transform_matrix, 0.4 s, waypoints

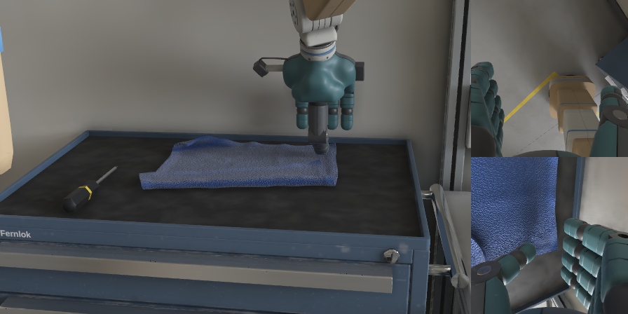R 326 -853 48, 29 -33 -90, 62 -66 43, 41, tips 0 -35 180, 43 32 184, 14 32 184, -14 32 184, -43 32 184. L 652 241 98, 0 0 -100, 0 -100 0, 156, tips 0 97 180, 43 -93 183, 14 -93 183, -14 -93 183, -43 -93 183. Camera -586 -41 407, 79 -53 -32, -56 -82 -3
right matrix: 0.735 0.615 0.285 0.326 0.678 -0.658 -0.327 -0.853 -0.014 0.434 -0.901 0.048; gripper: 0.041; thumb: 0.000 -0.035 0.180; index: 0.043 0.032 0.184; middle: 0.014 0.032 0.184; ring: -0.014 0.032 0.184; little: -0.043 0.032 0.184
left matrix: 1.000 0.000 -0.003 0.652 0.000 -1.000 0.002 0.241 -0.003 -0.002 -1.000 0.098; gripper: 0.156; thumb: 0.000 0.097 0.180; index: 0.043 -0.093 0.183; middle: 0.014 -0.093 0.183; ring: -0.014 -0.093 0.183; little: -0.043 -0.093 0.183

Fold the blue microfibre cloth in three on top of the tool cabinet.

right matrix: 0.706 0.679 0.202 0.328 0.708 -0.670 -0.221 -0.824 -0.015 0.299 -0.954 0.086; gripper: 0.043; thumb: 0.000 -0.036 0.180; index: 0.043 0.032 0.183; middle: 0.014 0.033 0.183; ring: -0.014 0.033 0.183; little: -0.043 0.032 0.183
left matrix: 1.000 0.000 -0.001 0.652 0.000 -1.000 0.001 0.241 -0.001 -0.001 -1.000 0.098
